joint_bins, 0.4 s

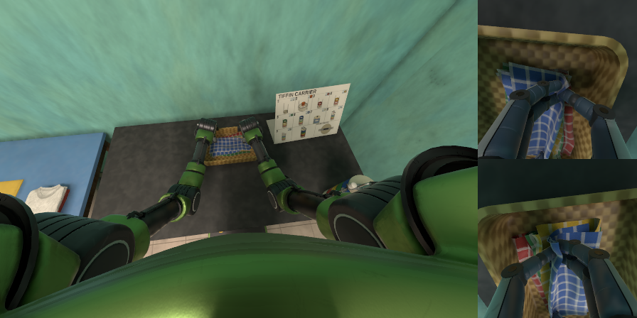R joints -14 15 80 -11 -56 -162, 617 -101 39, 0 0 -100, -100 0 0, 0, tips 0 -9 143, 12 6 144, -12 3 146. L joints -15 19 75 -12 -55 -161, 635 90 39, 0 0 -100, 100 0 0, 0, tips 0 11 143, 12 -2 144, -12 0 145. Torso joints 683. Base. Camera 96 -7 867, 43 -5 -90, -11 -99 0

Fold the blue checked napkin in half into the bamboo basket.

128 128 128 128 128 128 36 128 114 132 128 140 131 128 148 132 128 128 128 128 128 128 35 128 141 132 128 112 131 128 107 132 128 128 128 128
